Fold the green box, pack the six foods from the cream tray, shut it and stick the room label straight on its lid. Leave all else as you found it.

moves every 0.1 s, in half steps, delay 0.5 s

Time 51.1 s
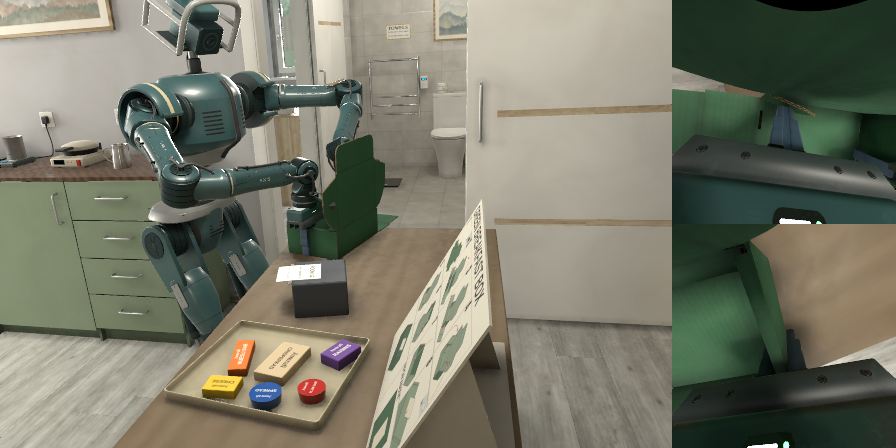C519 R472630579501600500451500413009e406572543 L509621613528587460444481419000e504543703

L435510609503502527500e464506603
L455548571505500524500e479522559
L480580530507500520500
L508578499508502516500
L530556482509502512500
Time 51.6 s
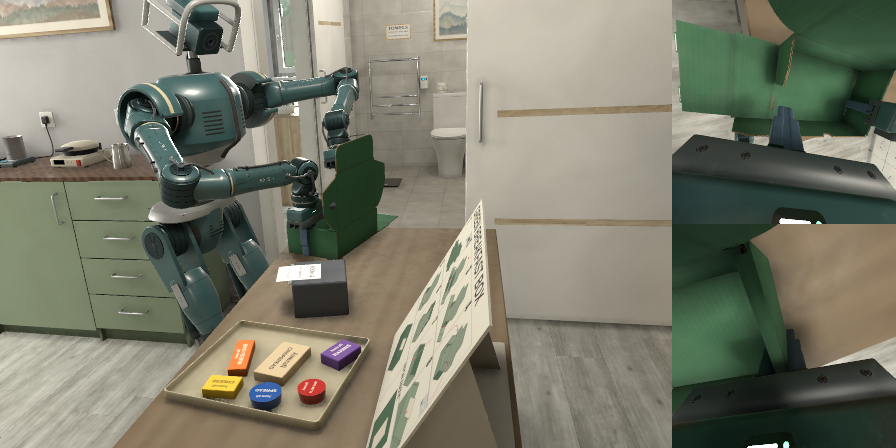C519 R472631579501600500451500413009e406572543 L494607633503594465449471419000e501535724

L542528466510500507500
L543508452510500503500
L531502441514500495500
L512500437516500492500e519484407
L488498439515500489500e511484407
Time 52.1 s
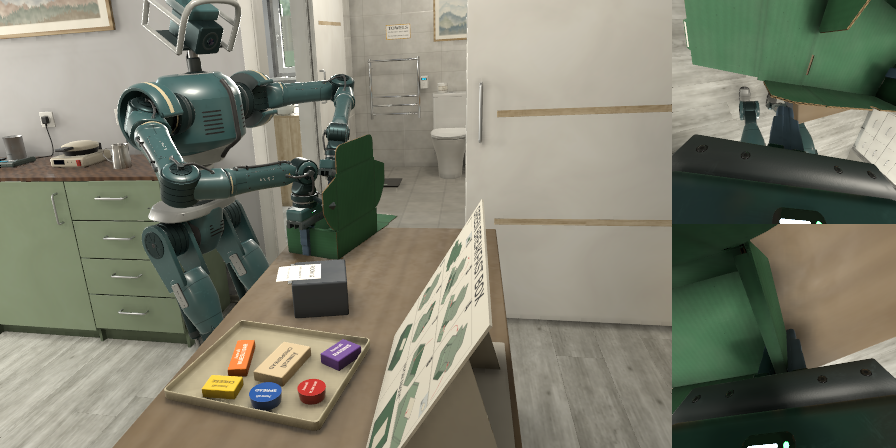C519 R471631580501600500451500413009e406572543 L486621648484594469454465418000e498542734

L467498446511500488500e505490422
L451498459504500491500e501494444
L446500473499500494500e498494462
L463502486
L488502496498500499500
